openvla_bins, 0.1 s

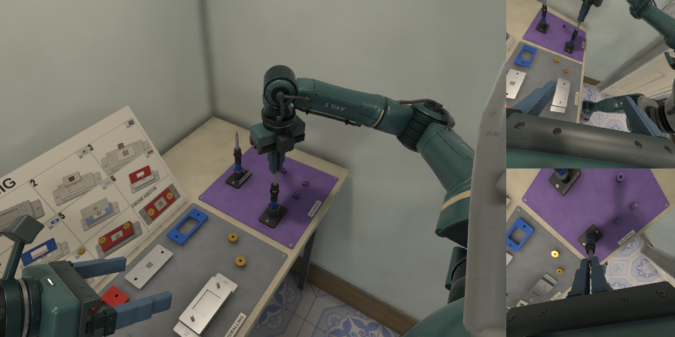R 53 -5 750, 1 73 69, 90 -30 31, 5. L -158 155 436, 66 5 75, 73 19 -65, 110. Base. Camera 693, 0 -73 -69

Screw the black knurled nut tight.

128 129 129 128 128 128 17 128 128 128 128 128 128 255 128 128 128
